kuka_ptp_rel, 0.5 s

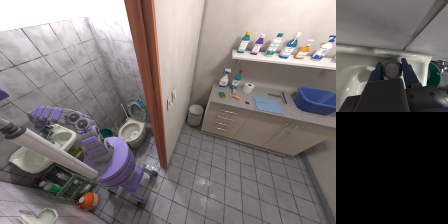R joints 42 20 -28 10 36 15 -20, 767 -1 892, 45 12 -89, 27 -96 0, 44. Torso joints 21. Base. Camera -596 153 1785, 26 -64 -73, -94 -35 -3

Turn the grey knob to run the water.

PTP_REL {A1 6.72, A2 3.17, A3 -0.84, A4 -4.14, A5 -2.66, A6 3.84, A7 -14.15}
GRIP(34.3)
